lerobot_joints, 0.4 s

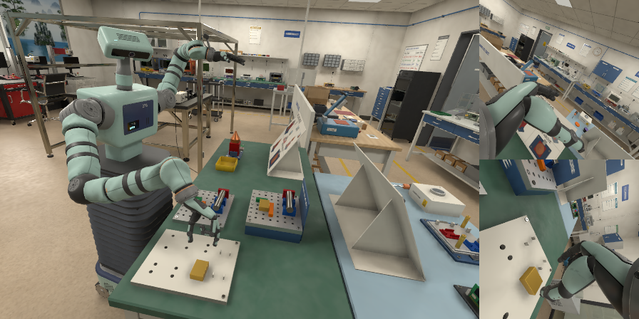R joints 44 42 -12 84 47 -89 24, 634 -392 96, 12 -44 -89, 98 17 5, 36, tips 13 6 104, 13 73 106, 6 36 63. L joints 23 136 23 125 -125 73 -39, 446 270 534, 88 -37 -28, -39 -92 0, 81, tips 13 10 103, 18 -89 104, 3 -89 105. Torso joints 260. Base. Camera 858 -808 548, -29 87 -41, 94 34 7
{"right_j1.pos": 44.0, "right_j2.pos": 42.3, "right_j3.pos": -11.9, "right_j4.pos": 83.8, "right_j5.pos": 46.8, "right_j6.pos": -88.5, "right_j7.pos": 24.4, "right_grip.pos": 45, "right_thumb_x.pos": 13.1, "right_thumb_y.pos": 5.8, "right_thumb_z.pos": 104.5, "right_index_x.pos": 13.0, "right_index_y.pos": 73.4, "right_index_z.pos": 105.6, "right_middle_x.pos": 5.6, "right_middle_y.pos": 36.4, "right_middle_z.pos": 62.6, "left_j1.pos": 23.4, "left_j2.pos": 135.8, "left_j3.pos": 22.8, "left_j4.pos": 124.9, "left_j5.pos": -125.3, "left_j6.pos": 73.0, "left_j7.pos": -38.7, "left_grip.pos": 100, "left_thumb_x.pos": 12.7, "left_thumb_y.pos": 10.3, "left_thumb_z.pos": 103.3, "left_index_x.pos": 17.8, "left_index_y.pos": -89.0, "left_index_z.pos": 104.3, "left_middle_x.pos": 3.4, "left_middle_y.pos": -89.5, "left_middle_z.pos": 105.3, "t1.pos": 259.5, "forward.pos": 0.0, "left.pos": 0.0, "turn_left.pos": 0.0}

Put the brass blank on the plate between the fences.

{"right_j1.pos": 44.6, "right_j2.pos": 42.5, "right_j3.pos": -14.3, "right_j4.pos": 76.8, "right_j5.pos": 42.5, "right_j6.pos": -83.5, "right_j7.pos": 21.2, "right_grip.pos": 46, "right_thumb_x.pos": 13.1, "right_thumb_y.pos": 5.9, "right_thumb_z.pos": 104.5, "right_index_x.pos": 13.0, "right_index_y.pos": 73.6, "right_index_z.pos": 105.6, "right_middle_x.pos": 5.5, "right_middle_y.pos": 36.5, "right_middle_z.pos": 62.3, "left_j1.pos": 23.5, "left_j2.pos": 135.8, "left_j3.pos": 22.8, "left_j4.pos": 124.9, "left_j5.pos": -125.3, "left_j6.pos": 73.1, "left_j7.pos": -38.8, "left_grip.pos": 100, "left_thumb_x.pos": 12.7, "left_thumb_y.pos": 10.3, "left_thumb_z.pos": 103.3, "left_index_x.pos": 17.8, "left_index_y.pos": -89.0, "left_index_z.pos": 104.3, "left_middle_x.pos": 3.4, "left_middle_y.pos": -89.5, "left_middle_z.pos": 105.3, "t1.pos": 259.5, "forward.pos": 0.0, "left.pos": 0.1, "turn_left.pos": 0.0}
